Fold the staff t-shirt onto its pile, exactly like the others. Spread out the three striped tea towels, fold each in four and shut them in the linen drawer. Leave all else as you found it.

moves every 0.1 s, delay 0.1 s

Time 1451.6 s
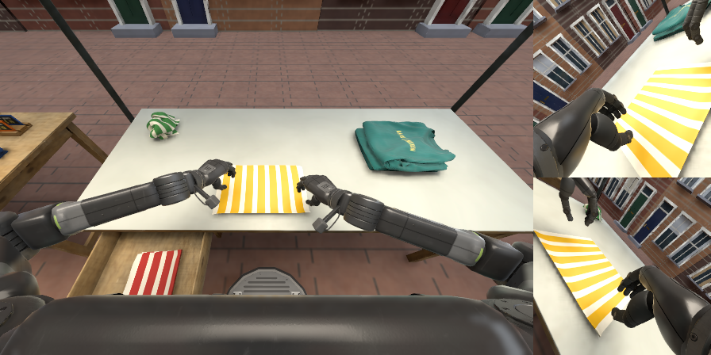C555 R531634326484595526452470583033t515523624i521571625m504571625r488571622l472572609e620591257 L463632340515595526453530417033t515477624i521429625m504430625r488429622l472427609e374582267 E500554

hold
hold
hold
hold
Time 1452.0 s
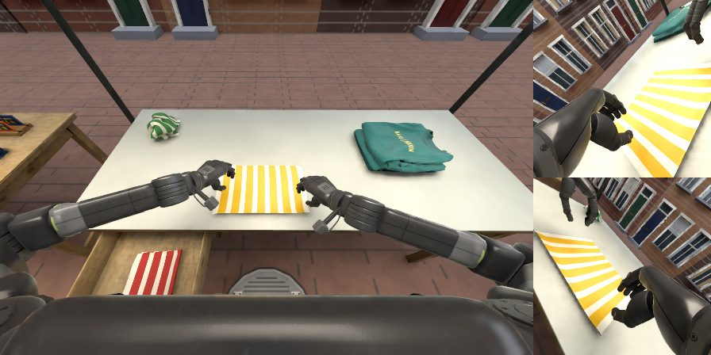C554 R531633327485595527452469582033t515523624i521571625m504571625r488571622l472572609e623591262 L464631341516595527453531418033t515477624i521429625m504430625r488429622l472427609e376582272 E500554

hold
hold
hold
hold
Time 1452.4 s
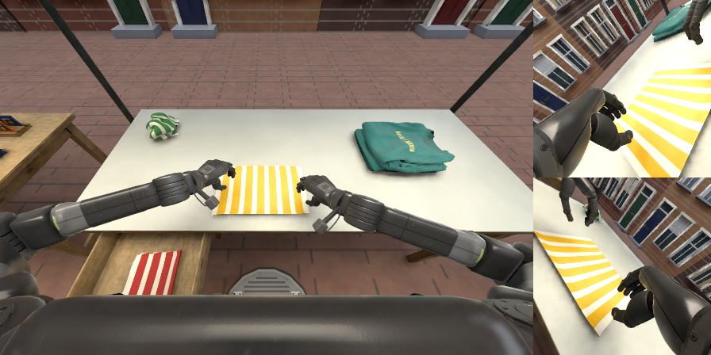C554 R531634327485595527452469582033t515523624i521571625m504571625r488571622l472572609e622591260 L463631340516595526453531417033t515477624i521429625m504430625r488429622l472427609e375582270 E500554

hold
R495500500500496499500t500496500i500504500m500504500r500504500l500505500 L503499506500504501500t500504501i500495501m500495500r500495500l500495500
R489500501499492498500t500494500i500506500m500506500r500506500l500506500 L508500512500508503500t500505501i500494501m500494500r500494500l500494500
R484500502498488496500i500505500l500505500 L512501517500512504500t500505500
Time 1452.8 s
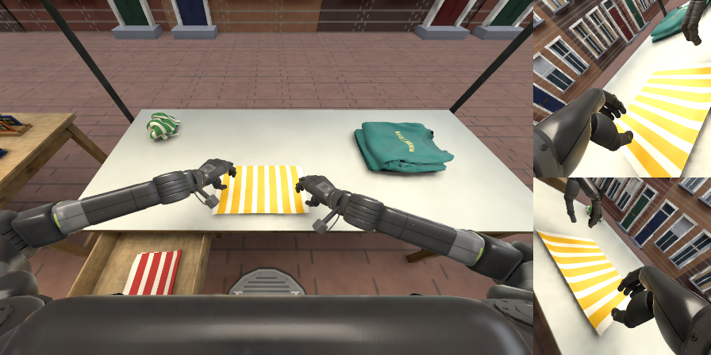C554 R530634327485595526449470581037t515521624i521573625m504573625r488573622l472575609e622591261 L464631342516595526449530419037t515479625i521427626m504427625r488427622l472425609e375581272 E500554

R481500502498486496500 L513502520499514505500i500498500
R479501502498485496500 L514502522499515506500
R479503501498484496500 L515502521500515505500
R479503501499484495500 L515502520500515505500
